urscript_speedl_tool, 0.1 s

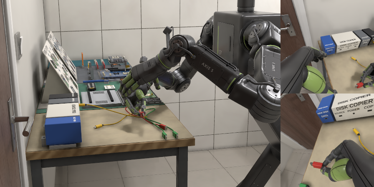R -7 446 1430, 34 54 -77, -93 28 -21, 0, tips 16 39 124, 17 56 126, 7 45 62, -10 43 56, -22 42 50. L -5 313 1279, -11 82 56, 98 0 19, 96, tips 15 12 123, 21 -106 124, 4 -106 125, -13 -107 122, -28 -104 102. Base. Camera 515, -1 25 97, 100 2 0

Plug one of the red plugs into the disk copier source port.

speedl(in_tool([0.039, 0.056, -0.030, -0.08, 0.58, 0.75]), a=5) # right
rq_move(255) # right
set_thumb([0.000, 0.000, 0.000]) # right
set_index([0.000, 0.000, 0.000]) # right
set_middle([0.000, 0.000, 0.000]) # right
set_ring([0.000, 0.000, 0.000]) # right
set_little([0.000, 0.000, 0.000]) # right
speedl(in_tool([0.000, 0.000, 0.000, 0.00, 0.00, 0.00]), a=5) # left
rq_move(0) # left
set_thumb([0.000, 0.000, 0.000]) # left
set_index([0.000, 0.000, 0.000]) # left
set_middle([0.000, 0.000, 0.000]) # left
set_ring([0.000, 0.000, 0.000]) # left
set_little([0.000, 0.000, 0.000]) # left
set_base([0.000, 0.000, 0.00])
